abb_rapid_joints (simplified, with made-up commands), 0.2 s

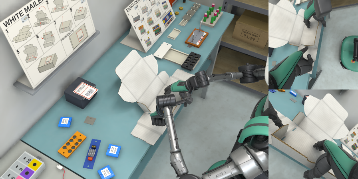R joints 43 23 -51 113 14 -95 54, 480 -35 869, -2 -1 -100, 100 0 -2, 91, tips 16 -4 124, 21 102 125, 4 102 126, -13 103 122, -28 102 104. L joints 55 48 -43 113 68 -100 6, 428 187 922, -33 31 -89, -64 63 45, 0, tips 26 -84 87, 24 -144 96, 6 -40 64, -9 -37 58, -21 -38 54. Torso joints 246. Base. Camera 143 902 2062, 35 -56 -75, -85 -52 -1
T_ROB_R: MoveAbsJ [42.9,22.9,-51.2,113.5,14.1,-95.3,54.4], v10, fine, tool0;
T_ROB_R: g_MoveTo 91.2;
T_ROB_R: Set_thumb [16.3,-4.2,123.7];
T_ROB_R: Set_index [20.9,102.0,125.1];
T_ROB_R: Set_middle [3.9,102.1,125.6];
T_ROB_R: Set_ring [-12.7,102.8,121.6];
T_ROB_R: Set_little [-28.0,102.1,103.6];
T_ROB_L: MoveAbsJ [54.5,47.6,-43.5,112.9,67.9,-100.4,5.6], v10, fine, tool0;
T_ROB_L: g_MoveTo 0.0;
T_ROB_L: Set_thumb [26.4,-83.5,87.5];
T_ROB_L: Set_index [23.6,-144.4,96.1];
T_ROB_L: Set_middle [5.5,-40.0,64.0];
T_ROB_L: Set_ring [-9.5,-37.3,58.3];
T_ROB_L: Set_little [-20.9,-37.8,54.4];
Set_torso [245.8];
Set_base [0.0,0.0,0.0];

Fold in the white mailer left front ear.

T_ROB_R: MoveAbsJ [42.8,22.6,-50.9,111.7,15.8,-95.3,53.8], v40, fine, tool0;
T_ROB_R: g_MoveTo 91.6;
T_ROB_R: Set_thumb [17.0,-4.3,123.8];
T_ROB_R: Set_index [20.8,102.0,125.1];
T_ROB_R: Set_middle [3.6,102.6,126.6];
T_ROB_R: Set_ring [-12.8,103.2,121.1];
T_ROB_R: Set_little [-28.0,102.3,103.5];
T_ROB_L: MoveAbsJ [58.1,42.6,-46.9,110.5,66.7,-103.6,8.4], v150, fine, tool0;
T_ROB_L: Set_thumb [26.8,-83.2,87.6];
T_ROB_L: Set_index [26.6,-148.3,91.2];
T_ROB_L: Set_middle [5.5,-39.4,64.4];
T_ROB_L: Set_ring [-9.6,-37.3,58.4];
T_ROB_L: Set_little [-20.1,-37.2,55.0];
Set_base [0.1,0.0,0.0];
